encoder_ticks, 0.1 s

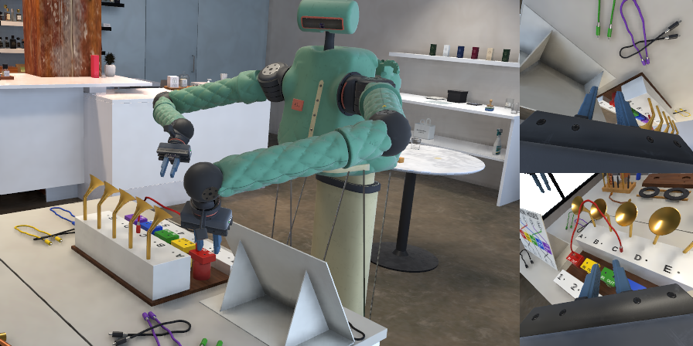R joints 54 65 -72 135 -146 43 -137, 652 -159 289, 62 53 -58, 64 -77 -1, 23. L joints 87 44 -99 64 -64 92 -129, 899 401 266, -33 -30 -89, 57 -82 7, 32. Torso joints 791. Base. Camera 1687 1410 780, -66 -71 -25, -74 67 6
2659,2785,1224,3579,391,2534,490,23,3037,2551,925,2775,1319,3096,584,32,791,0,0,2048

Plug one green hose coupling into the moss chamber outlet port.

2659,2785,1225,3580,391,2534,490,23,3027,2522,901,2719,1327,3108,586,32,791,0,0,2048
